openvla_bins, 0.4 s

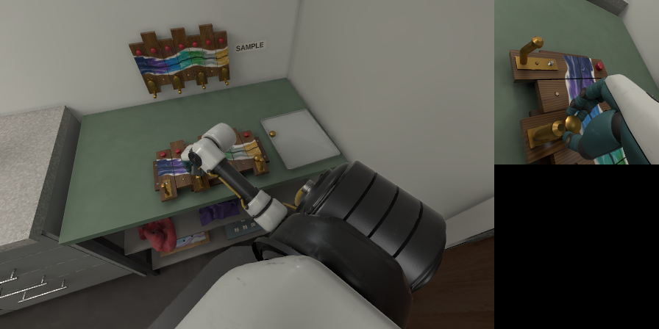R -176 24 757, 0 59 81, -92 -32 23, 20, tips 15 28 124, 24 61 126, 6 63 125, -10 43 56, -22 42 51. Base. Head -48 54. Camera 685, 0 -59 -81

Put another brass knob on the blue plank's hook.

128 128 129 128 128 128 60 127 116 131 129 137 130 127 133 129 128 128 128 128 128 128 128 128 128 128 128
